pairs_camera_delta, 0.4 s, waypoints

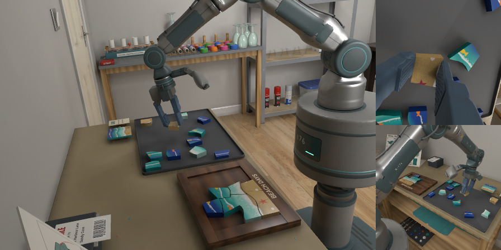R -35 -13 1158, 30 88 37, 94 -21 -26, 34. Base. Camera 515, -8 -91 -40

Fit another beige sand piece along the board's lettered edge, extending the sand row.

position x=+51 y=+42 z=-103 rotation rx=+2.3 ry=+34.0 rz=+15.3 grip=-5 | base forward=+0 left=+0 turn_left=+0.0
